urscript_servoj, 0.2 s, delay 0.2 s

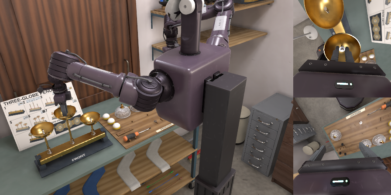R joints -23 129 23 109 -76 32 156, 424 -369 365, -7 -3 -100, 48 88 -6, 110. L joints 113 34 -129 71 -71 25 -3, 595 297 277, 1 0 -100, 79 -62 1, 19. Torso joints 856. Base. Camera -446 736 933, 62 -61 -49, -72 -69 -4
servoj([-0.4082, 2.2476, 0.3955, 1.9068, -1.3248, 0.5527, 2.7291]) # right
rq_move(0) # right
servoj([1.9745, 0.5894, -2.2497, 1.2405, -1.2410, 0.4436, -0.0518]) # left
rq_move(212) # left
set_torso([0.856])
set_base([0.000, 0.000, 0.0000])

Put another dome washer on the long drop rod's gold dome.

servoj([-0.4073, 2.2468, 0.3950, 1.9075, -1.3253, 0.5524, 2.7290]) # right
servoj([1.9387, 0.5934, -2.2470, 1.2407, -1.2122, 0.4208, -0.0423]) # left
rq_move(254) # left
set_base([0.000, 0.000, -0.0003])
